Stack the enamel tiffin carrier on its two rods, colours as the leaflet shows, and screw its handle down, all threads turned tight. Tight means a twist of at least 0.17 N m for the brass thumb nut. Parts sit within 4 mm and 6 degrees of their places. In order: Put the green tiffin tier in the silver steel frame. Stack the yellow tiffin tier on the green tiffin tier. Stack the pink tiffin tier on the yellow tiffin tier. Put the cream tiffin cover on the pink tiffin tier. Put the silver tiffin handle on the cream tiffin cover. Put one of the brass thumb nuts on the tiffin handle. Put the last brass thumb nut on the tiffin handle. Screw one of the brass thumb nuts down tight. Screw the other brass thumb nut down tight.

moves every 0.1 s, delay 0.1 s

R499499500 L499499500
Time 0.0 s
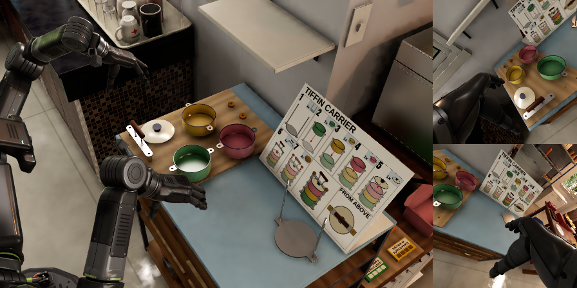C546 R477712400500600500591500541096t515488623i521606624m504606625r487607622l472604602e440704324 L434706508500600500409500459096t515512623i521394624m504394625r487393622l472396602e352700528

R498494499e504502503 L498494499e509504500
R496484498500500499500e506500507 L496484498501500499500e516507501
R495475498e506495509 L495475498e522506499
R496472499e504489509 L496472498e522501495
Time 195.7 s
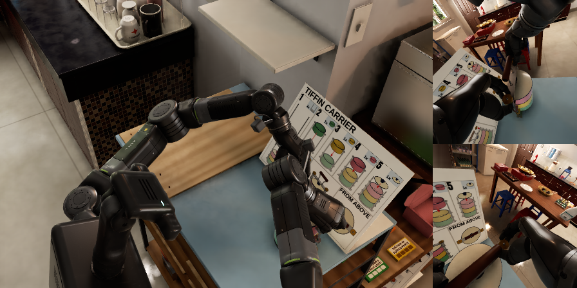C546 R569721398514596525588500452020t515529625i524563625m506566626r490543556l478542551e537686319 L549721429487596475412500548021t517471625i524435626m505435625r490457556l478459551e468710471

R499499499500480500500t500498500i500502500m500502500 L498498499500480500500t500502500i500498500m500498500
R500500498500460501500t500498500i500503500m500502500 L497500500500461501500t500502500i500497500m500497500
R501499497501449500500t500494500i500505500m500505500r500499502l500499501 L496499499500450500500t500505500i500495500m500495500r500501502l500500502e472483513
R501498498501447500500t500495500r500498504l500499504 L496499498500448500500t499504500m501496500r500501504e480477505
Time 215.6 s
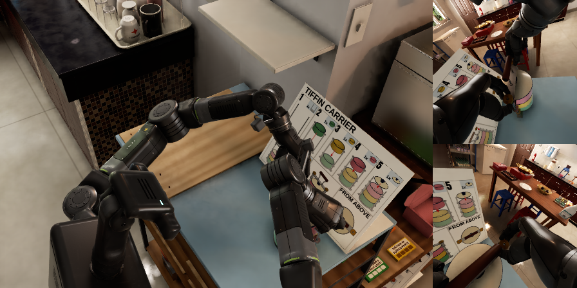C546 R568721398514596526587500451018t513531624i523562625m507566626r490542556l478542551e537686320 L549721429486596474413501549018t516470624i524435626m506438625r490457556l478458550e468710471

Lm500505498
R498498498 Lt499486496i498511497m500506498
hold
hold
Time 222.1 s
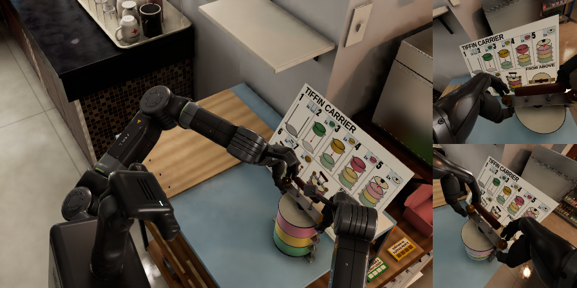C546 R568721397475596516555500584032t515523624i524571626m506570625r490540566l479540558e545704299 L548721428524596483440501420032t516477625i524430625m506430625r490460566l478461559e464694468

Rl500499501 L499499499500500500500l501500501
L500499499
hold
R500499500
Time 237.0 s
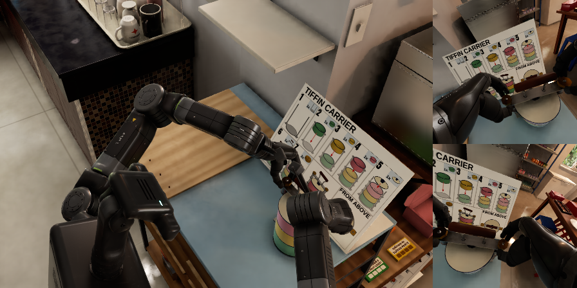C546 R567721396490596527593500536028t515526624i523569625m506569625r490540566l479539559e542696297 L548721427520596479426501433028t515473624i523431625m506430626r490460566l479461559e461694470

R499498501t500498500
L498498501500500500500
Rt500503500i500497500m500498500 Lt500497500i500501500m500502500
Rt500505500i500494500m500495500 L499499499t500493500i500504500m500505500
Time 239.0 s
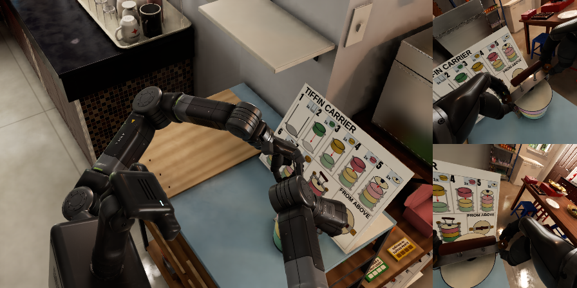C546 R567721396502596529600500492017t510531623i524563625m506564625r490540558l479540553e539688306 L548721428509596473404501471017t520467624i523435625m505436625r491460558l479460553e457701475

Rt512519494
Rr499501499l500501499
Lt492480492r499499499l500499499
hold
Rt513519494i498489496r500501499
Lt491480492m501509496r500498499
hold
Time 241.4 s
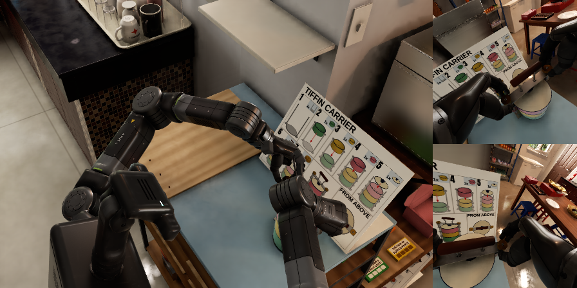C546 R567721396502596529600500492025t512526624i524566625m506566625r490543556l478541551e539688306 L548721428509596473404501471024t517470625i523432625m506431625r490457556l478458551e457701475

Rt503494500m500505500r500499503l500499503 Lt498507500i500495500
Rt502497500r500498507l501498506 Li500498500m501499500r500502507l501502506
Rr500499504 Lr500500504
Rl500500503 Lr500500504l500500503
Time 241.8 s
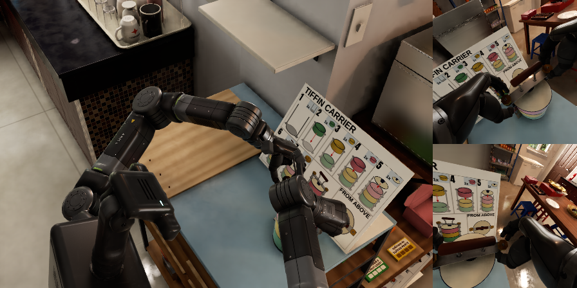C546 R567721397502596529600500492034t515522624i524571625m506571625r490541562l479540556e539688306 L548721428509596472404500471034t515477625i523428625m506428625r490459562l479461557e457701475

Rr500500502l500500502 Lr500500502l500500502
Rr500500502l500500502 Lr500500502l500500502
Ri499500500r500500502l501499502 Lr500500502
Rr500500502
R499498499t500497501i500503500m500504501 L499497499t500503500i500498500m500498500r500501501
R500492498t500492500i500508500m500509500 L498492500t500508500i500492500m500492500
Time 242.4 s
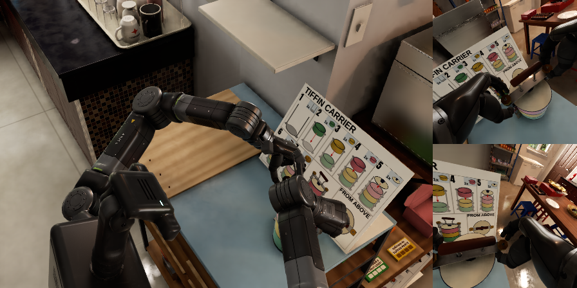C546 R567721397502596529600500492035t515521624i524572625m506571625r490541565l479539559e539688306 L548721428509596472404500471035t515478625i523428625m507428625r490459566l478461559e457701475

R500484497t500493500m500508500r500500501 L498484500t500508500
R500475497m500505500 L497476501
R500471496 L496471502
R501469491 L492469503
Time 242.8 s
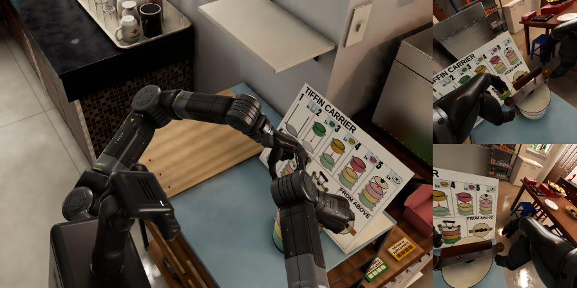C546 R567712396502596529600500492050t515515624i524579625m507579625r490541566l479539559e537685306 L548713429509596472404500471050t515485625i523421625m507421625r490460566l478461559e458698474

R499469486 L487468504
R497470478 L479470505e488488501
R494472472 L472472506e482489504
R493475468 L469475506
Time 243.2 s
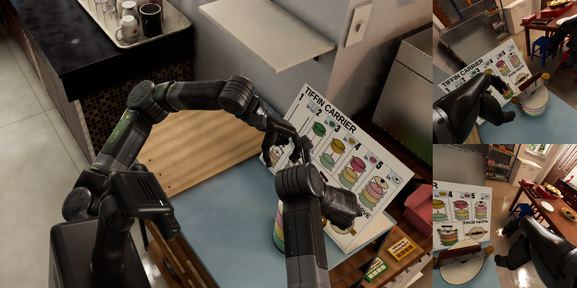C546 R567701388502596529600500492050t515514624i524579625m507579625r490541566l479539559e535681301 L540701431509596472404501471050t515485625i523421625m507421625r490460566l478461559e453693474

R494478469 L470478506
R496482476 L476482505
R496488483 L483487503
R497493491 L491493502
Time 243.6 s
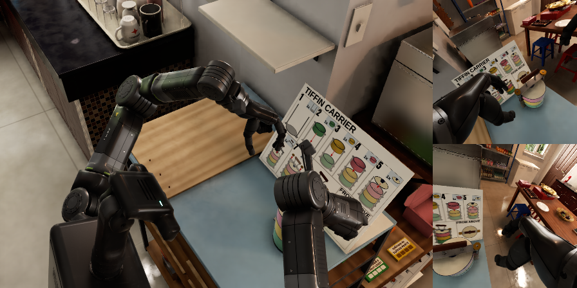C546 R565694378502595530600500492050t515514624i524579625m507579625r490541566l479539559e533680293 L530694433509596473404501471050t515485625i523421625m507421625r490460566l478461559e447691476

hold
hold
hold
hold
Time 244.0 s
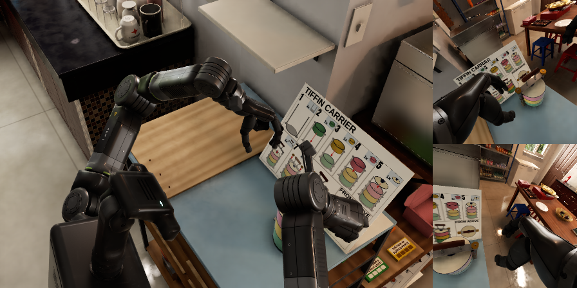C546 R565693377502596529600500492050t515514624i524579625m507579625r490541566l479539559e533680293 L530693434509596472404500471050t515485625i523421625m507421625r490460566l478461559e446691476

R499499499
hold
hold
hold
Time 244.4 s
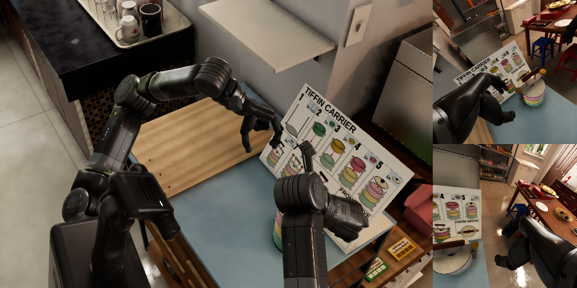C546 R565693377502596529600500492050t515514624i524579625m507579625r490541566l479539559e533680293 L530693433509596473404500471050t515485625i523421625m507421625r490460566l479461559e446691476

hold
hold
hold
hold
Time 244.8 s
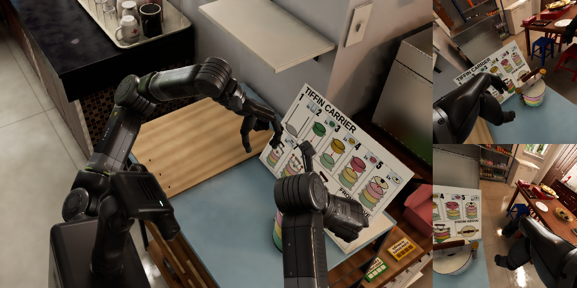C546 R565693377502596529600500492050t515514624i524579625m507579625r490541566l479539559e533680293 L530693433509596472404500471050t515485625i523421625m507421625r490460566l479461559e446691476

done
